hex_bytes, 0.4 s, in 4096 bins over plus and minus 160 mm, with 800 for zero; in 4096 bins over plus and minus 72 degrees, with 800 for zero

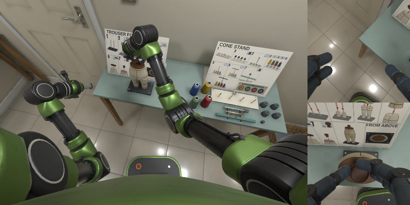R -93 556 547, 4 93 37, 100 -1 -9, 18, tips 0 -21 144, 12 5 141, -12 25 147. L -374 604 377, -21 87 45, 91 0 42, 82, tips 0 50 145, 12 -49 146, -12 -49 147. Base. Camera 1595, 0 89 46, 100 0 0

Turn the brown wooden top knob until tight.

8058137FE96E7FE45EDD980087381080085E82880074C7FB8028048038008008005A1800800800800800800800800800800800800
